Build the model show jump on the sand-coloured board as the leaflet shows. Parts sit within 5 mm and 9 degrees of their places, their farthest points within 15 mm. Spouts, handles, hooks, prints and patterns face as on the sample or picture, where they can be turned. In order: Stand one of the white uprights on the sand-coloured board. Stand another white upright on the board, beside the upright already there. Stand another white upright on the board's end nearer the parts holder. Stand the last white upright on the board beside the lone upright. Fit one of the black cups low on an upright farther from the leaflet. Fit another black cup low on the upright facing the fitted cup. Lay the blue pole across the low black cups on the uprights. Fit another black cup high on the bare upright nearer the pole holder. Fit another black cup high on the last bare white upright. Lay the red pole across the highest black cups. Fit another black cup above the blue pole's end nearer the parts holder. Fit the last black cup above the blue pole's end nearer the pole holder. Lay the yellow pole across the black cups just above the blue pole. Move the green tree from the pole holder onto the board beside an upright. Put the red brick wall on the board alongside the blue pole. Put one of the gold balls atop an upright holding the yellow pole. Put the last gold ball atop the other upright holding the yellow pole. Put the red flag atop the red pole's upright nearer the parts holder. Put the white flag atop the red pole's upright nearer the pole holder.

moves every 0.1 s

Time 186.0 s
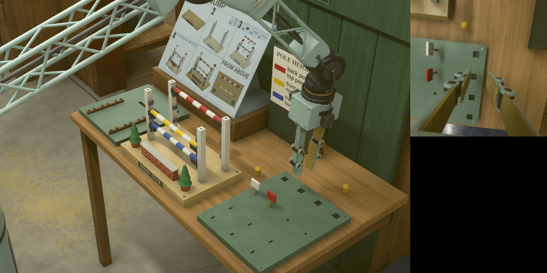C534 R573765599496600500582503557040e492607560

R558512501482498483500
R550511502484498484500
R540510501486499486500
R527506501490499489500
R517504502493499492500
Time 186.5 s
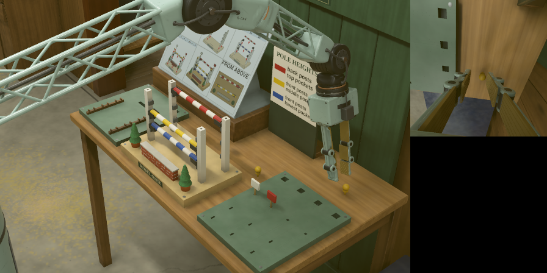C534 R597769599516596475581502558040e494628571

R508502501
hold
hold
hold
hold
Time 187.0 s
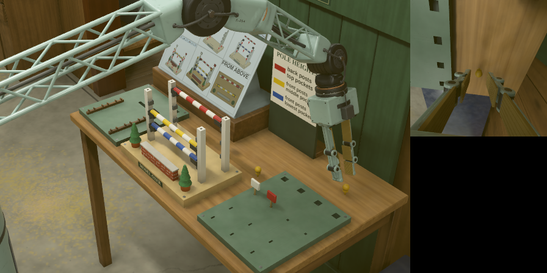C534 R599770599520594473581500559040e493630573

R500500500
R501503499
R502508498
R503514496
R504518495
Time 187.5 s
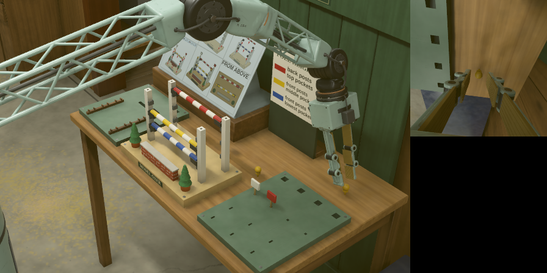C534 R600774598520594472581500559040e494632573

R504519495
R504515496
R502509497
R501504498
hold
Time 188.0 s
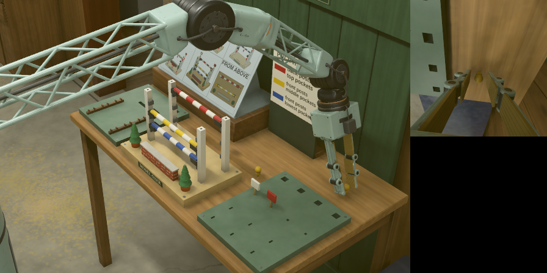C534 R601780596520594472581500559040e496638572

hold
R500500500500500500460
hold
hold
hold
